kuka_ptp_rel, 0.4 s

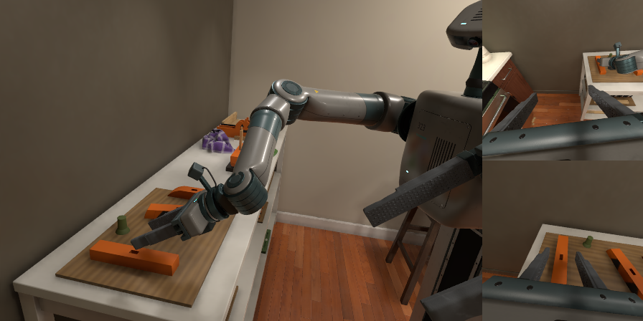R joints 98 -11 -119 69 -131 75 112, 813 108 958, 82 -21 -54, -25 -97 0, 65. L joints 11 74 38 139 83 -94 -145, 471 458 1183, 78 -9 -62, -10 -100 2, 128. Torso joints 678. Base. Camera 649 695 1356, -6 -94 -34, -100 4 6

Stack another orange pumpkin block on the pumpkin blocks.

R: PTP_REL {A1 -2.64, A2 -0.65, A3 -1.05, A4 -4.13, A5 -1.29, A6 -2.43, A7 -0.94}
L: PTP_REL {A1 -0.01, A2 0.05, A3 -0.09, A4 -0.06, A5 -0.03, A6 0.08, A7 -0.02}
